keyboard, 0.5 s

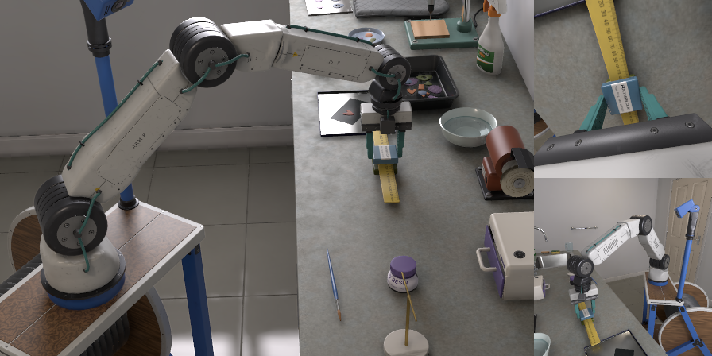R 211 1165 1713, 0 100 0, 100 0 -1, 57. Camera 1209, -3 58 81, 100 5 0

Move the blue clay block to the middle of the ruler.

> f10 z21
